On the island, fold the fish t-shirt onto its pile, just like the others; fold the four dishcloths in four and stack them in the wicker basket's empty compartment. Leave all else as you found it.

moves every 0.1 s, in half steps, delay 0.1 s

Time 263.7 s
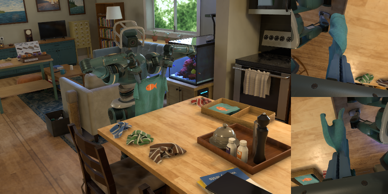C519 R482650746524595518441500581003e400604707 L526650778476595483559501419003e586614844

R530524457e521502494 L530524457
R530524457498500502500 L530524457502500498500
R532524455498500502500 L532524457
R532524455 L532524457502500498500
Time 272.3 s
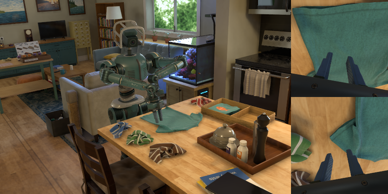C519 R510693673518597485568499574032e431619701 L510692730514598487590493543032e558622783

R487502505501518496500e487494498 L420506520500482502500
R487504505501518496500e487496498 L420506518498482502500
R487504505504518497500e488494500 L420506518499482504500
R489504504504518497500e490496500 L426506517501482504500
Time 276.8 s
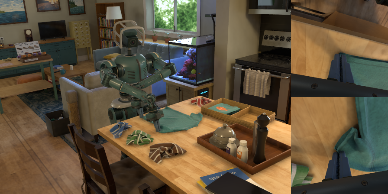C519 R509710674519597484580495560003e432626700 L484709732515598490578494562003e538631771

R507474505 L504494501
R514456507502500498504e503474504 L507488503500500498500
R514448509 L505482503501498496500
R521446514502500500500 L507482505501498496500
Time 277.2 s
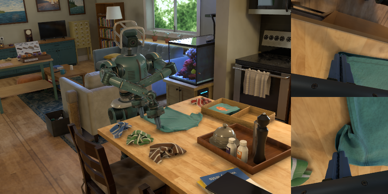C519 R511702676519597484580494560003e432622701 L485707733517598490578493563003e538630772

R537442523504500497500 L512480508501500494500
R551442533506498497500 L517480513501498494500
R561448539506498497500 L520482517501498494500
R561462539504498497500e546486515 L519486515501498494500
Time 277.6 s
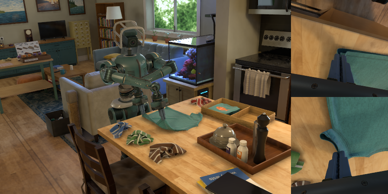C519 R522690682521597488579490560003e439618703 L488703735521597491577489563003e540626773

R549478533502500498500e540488515 L517492513501500494500
R542488526502500498500e533492514 L513496512501500496500
R539490523502498498500 L512496510501498496500
R546494528502498498500 L514496509501498496500
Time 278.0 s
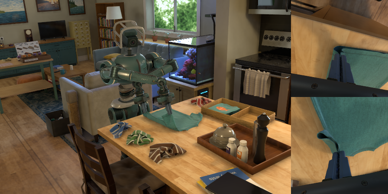C519 R532686688523597489579488561003e447616706 L492701738525597492576486564003e541624773

R561502539504500497500 L519498515501500494500e507488505
R570512545504500497500 L522502518501500494500e509486506
R570524545503498495500 L522506518501498494500
R563536541503498495500 L520508517503498493500
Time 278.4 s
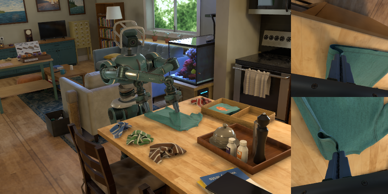C519 R547688698525596492578485561003e460620711 L496701741529595492574482564003e543622775

R558548535505500495500 L517510513503498493500
R549558529505500495500 L514516511501498494500
R537570523503498495500 L512520510500498492500
R525562515e524538520 L507518507
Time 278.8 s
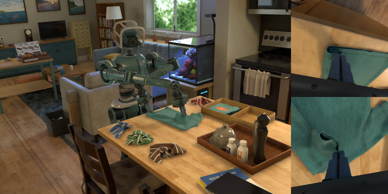C519 R557701704528596495577481561003e469631717 L500704744534594494572478565003e543623774

R511532506e514518511
Re503500504
R498498500502500500500
hold
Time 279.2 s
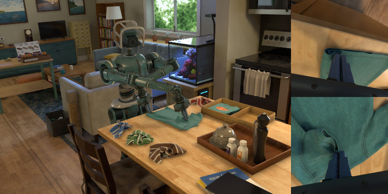C519 R559705705529596496577480561003e471633719 L500705745535593494572477565003e543624774

R500500500
R500500500500500500515 L500500500500500500515
R500498500 L500498500
R498494498 L500496500
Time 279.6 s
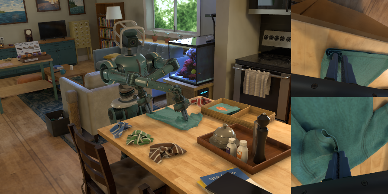C519 R559705705529596496576480561012e471633718 L500705744535593494572477565017e543624774

L500494500
hold
hold
hold
R507498505 L507500505
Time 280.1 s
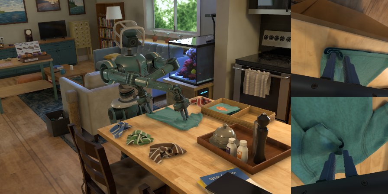C519 R558704705529596496577480561018e471632718 L500705745535593494572477565018e543623774

R513498512 L516498511
R518500517 L519498515
R515498515 L519496513
R511490512498500502500 L518490511500502502500
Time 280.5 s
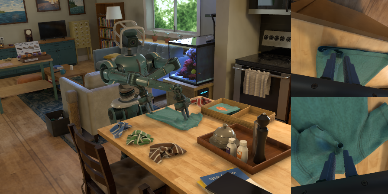C519 R561704708529596496577480561018e474633721 L503704747535594494572477565018e547622776

R508484509497502505500 L520482510499504504500
R508480509497502505500 L521478512499504506500
R506478509497502505500 L519478513499506506500
R504478507497502505500 L519478513499506506500
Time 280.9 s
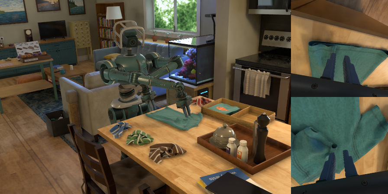C519 R563700710526596494578483561018e477631724 L507700750531595493575480563018e554619781

R504482507497500505500 L518478511499504504500e525480524
R503488506 L511486506
hold
R500500498
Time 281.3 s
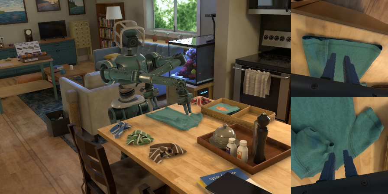C519 R564697711523597492578486561018e478630726 L510697752528595491577483562018e558617785

hold
hold
hold
R488494500498500502514 L537492513499500504514
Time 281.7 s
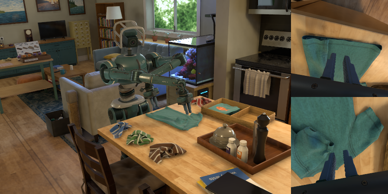C519 R564697711523597492578486561018e478630726 L510697751529595491577483562018e557617784

R478488502496502503500 L574484524497502507500
R474486503496502503500 L587482528497502507500
R472486503497500505500 L585482528499502504500e566486587
R472486501497500505500 L585480526499502504500e559488592
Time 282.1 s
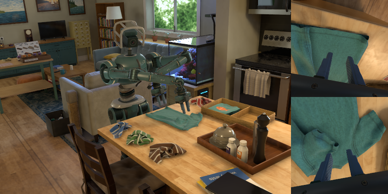C519 R558694711521597489579490560032e474625721 L527693757523597489578488561032e573614802

R472486501 L585480528499502506500e554494599
R474488501499502504500e482474489 L585482528497500507500e546500601
R473488505497502505500 L584484524497500505500e538504599
R466492525 L582488504
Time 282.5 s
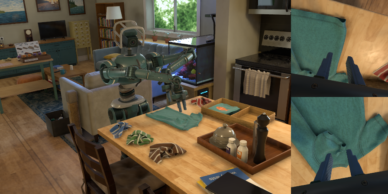C519 R552691712518598487580493560032e469619719 L546689763518598487580493560032e583614824

R459498541498500502500 L578492483498502502500
R454500548499500504500 L578494470
R455500552e480472494 L576496471498500502500
R457500551500500502500e483470497 L576496473496500503500
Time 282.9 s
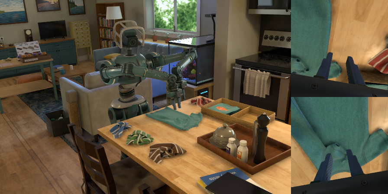C519 R543691722516598486580495560032e464613716 L563688759515598486580496559032e586617832

R457502549501500504500e485474499 L578494472496500503500
R455502552e488476500 L576494471498500502500
R457502553500502502500 L571496470498502502500
R474504564499502504500 L548502466498500500500
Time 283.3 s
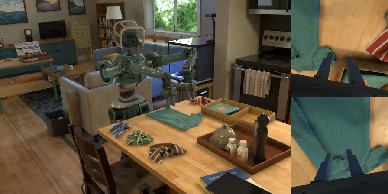C519 R533691734514598487581496559032e461607716 L579686752512598484581500559032e587619833

R492506575497500507500 L523506463499498496500
R500508582497500507500 L513508463501500494500
R500508582499502504500 L513508463501500494500
R500508582499502504500e541494545 L513506461501498494500
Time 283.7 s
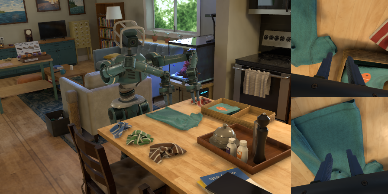C519 R532693751510598485581501558032e469606723 L584688744515598484580497559032e585620825

R498508584497500507500e543494551 L513508461e488498460
R498508582497500507500e543500551 L513508463499500496500
R499506576e538502546 L513506465499500494500
R501504547500500502500 L506504478
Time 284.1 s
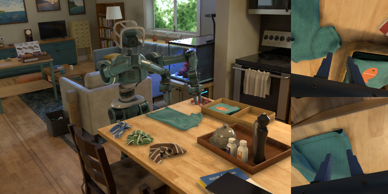C519 R532694769506598483581505558032e478606734 L587689736519597485580494560032e582620817

R501502514
hold
R500500500500500500500 L500500500
R500502500 L502504500
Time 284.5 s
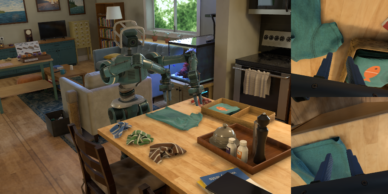C519 R532694771506598483581505558032e479606736 L587690735520597485580493560032e582620816

R498516500 L505524495498500502500
R498530500 L508548490497500505500
R498536500 L509560486497502505500
R498532498e507526496 L510554488497502505500
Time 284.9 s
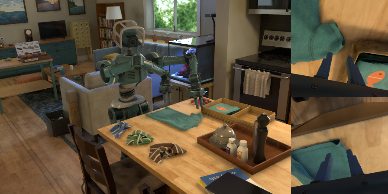C519 R532700771506598483581505558032e481609736 L589698733517597483580496560032e582626814

R498520498e503520493 L505532493
R500506500
hold
hold
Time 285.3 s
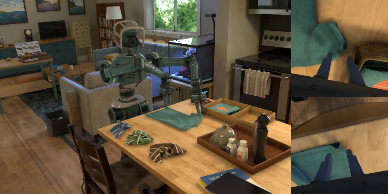C519 R531702771506598483581505558032e481611735 L590702732516597482581498559032e582628813

hold
hold
R498510500 L500510500
R498520500e505524495 L500518500
R500526500e504534489 L500524498
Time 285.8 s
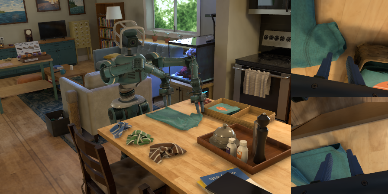C519 R531705771506598483581506558032e481614735 L590704732516597482581498559032e582629813

R500524498e502530489 L500524498
R500524498e503528493 L500522498
R500522500e503526495 L500518498
R500514500e501516496 L500512498
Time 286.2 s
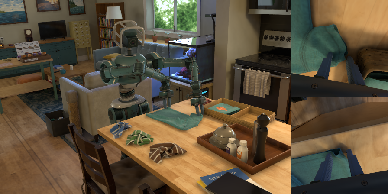C519 R531710771506598483581505558032e482620733 L590708732516597482581498559032e582631812

L500510500500500502500
hold
hold
L500506502
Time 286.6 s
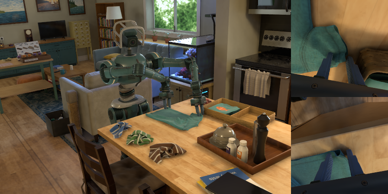C519 R531710771506598483581505558032e482620733 L590709732515597481581499559032e582632812

L500504502
L500502500
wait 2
R498504498500500500493 L500504500500500500493
R497504496 L498504498
R497504496500502500493 L498502498500500500493
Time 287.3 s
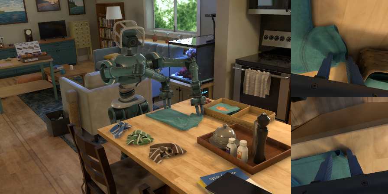C519 R530710771506598483581505558026e482620732 L590709731515597481581499559025e582632812

R497504496 L498504498
R498504498500500500493 L498504498502500500493
R497504496 L498502498
R497504496500500500495 L498504498500500500496
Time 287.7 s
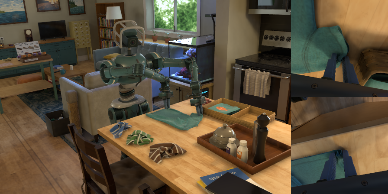C519 R530710771506598483581506558014e482620732 L589709731515597482581498559012e581632811

L498504498
R498504498500500500497 L500502498500500500497
hold
R500504500500498500497 L500504500
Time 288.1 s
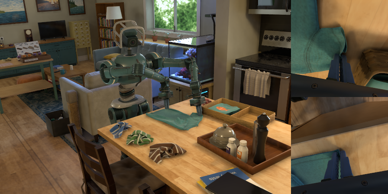C519 R529710770506598482582506558004e481620732 L588708731515597482581498559003e581632811

hold
L500504500500500500497
L500502500
R498494498 L493476497500500502500
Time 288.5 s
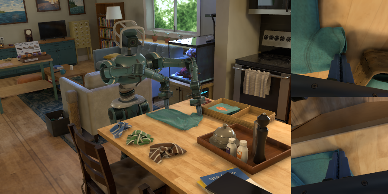C519 R529710770506598482581506558003e481620732 L588708731516597481581498559003e581632811

R497480496496502503504 L486440491499500504504
R493474493494502503500 L476422480497502507500e495462497
R488476492493502504500 L466428472495502507500
R485480487493502504500 L458440461497502507500
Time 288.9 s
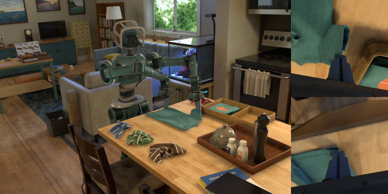C519 R528705769504598479582509557003e480617732 L583694727511597479581503558003e581625811

R485484485494502503500 L451450457497502507500
R483486485494502503500 L448462451497502507500
R481490485493500504500 L443472450497502507500
R478494484493500504500 L441486450495502507500e471496457
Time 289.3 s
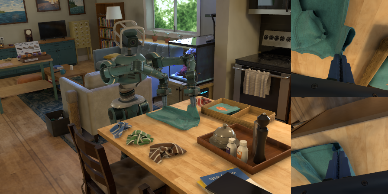C519 R524702765501597474582514556003e479614731 L572685716506597477582508557003e575623802

R480496483494502503500 L441500448495500507500e467498456
R480500483494502503500 L445512450495500507500e469514455
R483506485493502504500 L448524453495502507500e469520457
R485510487493502504500 L453538458495502507500e470526461
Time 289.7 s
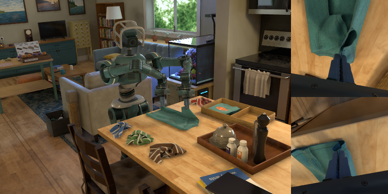C519 R520702762499595469582519554003e478612730 L559687705501597474582514556003e568625792

R486512489493502504500e503496506 L458548463497502507500e473536467
R488514490494502501500 L466560472497502507500e479544476
R493518493494500501500 L473570479495502505500e484544481
R495514497496500503500 L485554487497502505500
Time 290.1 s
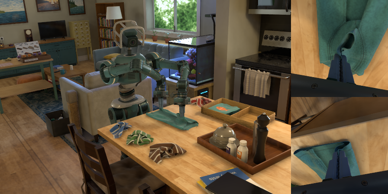C519 R517705760497594465582522552003e479612731 L552700698496596472582519554003e563634786

L495522495498500502500
hold
hold
hold
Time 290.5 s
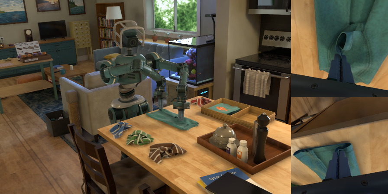C519 R517706760496593464582523552003e479613731 L551703698495596471582520554003e562636786

hold
hold
L507502507
L513506512
L508504511
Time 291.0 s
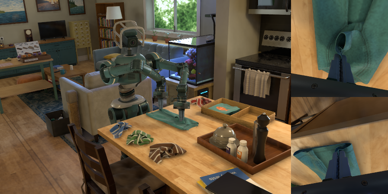C519 R517706760496593464582523552003e479613731 L552704699495596471581520554003e564636787

hold
L500500500
hold
R500500500500500500515 L500500500500500500515
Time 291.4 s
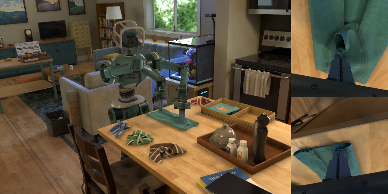C519 R517706760496593464582523552003e479613731 L553704699495596471581520554003e564636788

R500498500 L500498500
R500494500 L500496500
hold
hold
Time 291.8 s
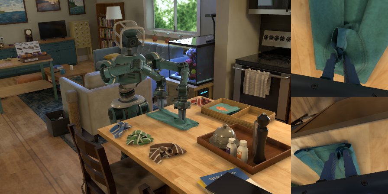C519 R517705760496593464582523552018e479612731 L553703699495596471581520554018e564635788

hold
R493500493 L488500492
R485498487 L477500486
R480496483 L472500483
R480496483 L474498483
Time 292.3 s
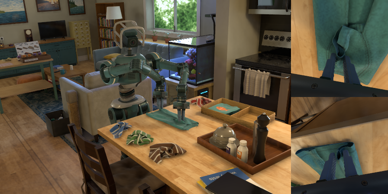C519 R515705758496593464582523552018e477611729 L549703697495596471581520554018e561636785

R483484485502494498500 L480486490502504498500
R485470485506488497500 L485472495505508493500
R485464485509486496500 L485464497505510493500
R485468487509488496500 L485468497505510493500
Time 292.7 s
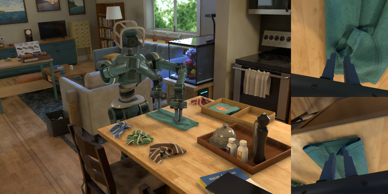C519 R511700754500594467580520557018e469607723 L545699695497596474584517551018e558633782

R491480494506492499500 L494482499
R498494498e494490499 L498496500
R502500500500500500500
hold
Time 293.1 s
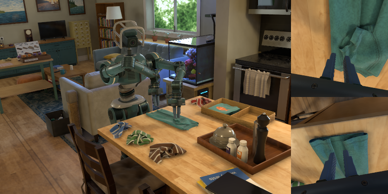C519 R509697753502596471577517562018e466605721 L544696695499597475586514549018e557632781

R498500498500498500518 L500500502500502500518
R488496492500488500500 L501494516502512498500
R480492483500478502500 L502490532501522496500e527480521
R475488478502474502500 L503488538501526494500
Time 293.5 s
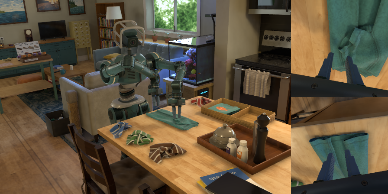C519 R508696752504596471573517566034e462604719 L544695698498597476589512543036e560630784

R475488478502474500500 L503488538501526494500
R476490480502472500500 L503488538501526496500
R476490480502472502500 L501490538501524496500
R476488480502474502500 L503490538501524494500
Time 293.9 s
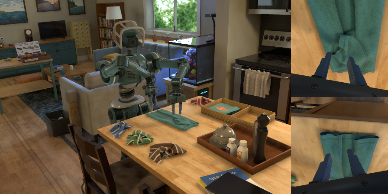C519 R502694747510596474557515581036e452602713 L545693706497597477596509525036e567627790

R476488480502474502500 L503488538503526493500
R476490480502472502500e450490483 L503488536503526495500
R476490480502472502500 L501490538501526496500
R483494485502474502500 L494494544501526496500
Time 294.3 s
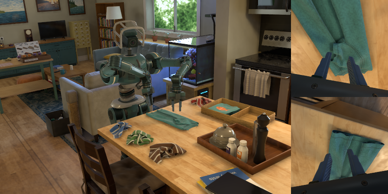C519 R497691743514597479539514591036e440600709 L545690715497598479600504505036e572624797

R490498492502474500500 L487498547499526496500
R493500495500472500500 L485498548499526494500e521490533
R493502495500472502500 L485498548499526494500e516486528
R495500493502474502500 L483500548499526496500e516488529
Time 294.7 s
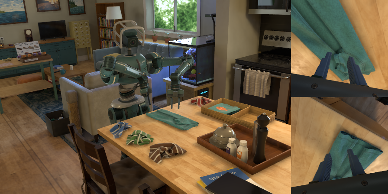C519 R494691741518597484518513597036e433601707 L542690725497598479599500485036e576622804

R493500493502474500500 L483500548499526496500
R493502495502472500500 L483500550499526496500
R493502495502472500500 L485500550499526496500
R493500495502474500500 L485500548499526496500
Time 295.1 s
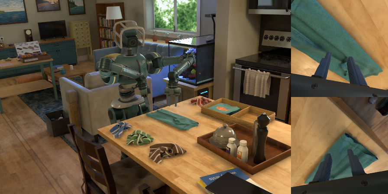C519 R493691740521597490498511599036e427603705 L538690736495598479594497465036e580621811

R493500495500474502500 L483500546501526496500
R500504500500474502500e494500499 L474502546501526496500
R507508507500474502500 L466508543499524496500
R510508510498474502500 L463510542499524496500
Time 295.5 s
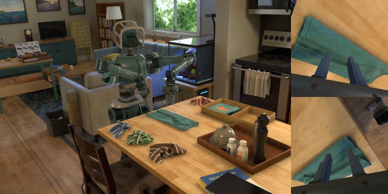C519 R492691740522597495477510597036e425604705 L533690747494598480585494447036e582621815

R512506510498474502500 L463510540499526496500e498494500
R512506508498474502500 L463510540499526496500
R510508510500474502500 L461510540501526496500
R510508510500474502500 L461510540501524496500
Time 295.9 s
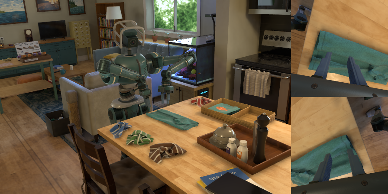C519 R495693742521598498458511590036e428605705 L525692755494598480573491432036e582620815

R510506508498476502500 L465508538499522496500
R507504505498486502500 L480506524500514498500
R502502502500496500500
hold
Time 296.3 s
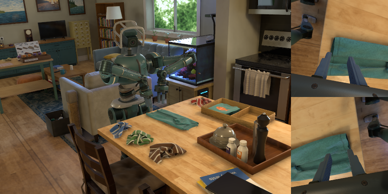C519 R497694743520598501446511583036e430606705 L519694762493598481563489423036e581621814

hold
hold
R500530510498496502500 L496530499502504500500
R499558516498494502500e541522500 L491558496502508498500
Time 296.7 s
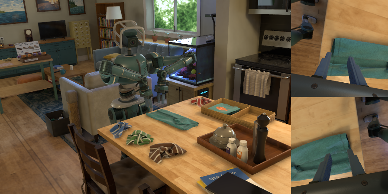C519 R497695743520598501446511583036e432608704 L519695762493598481563489423036e581622813

R500552510498496502500 L493552495
R500532502 L498530498
R500524502 L498520502
R500524500 L500520500
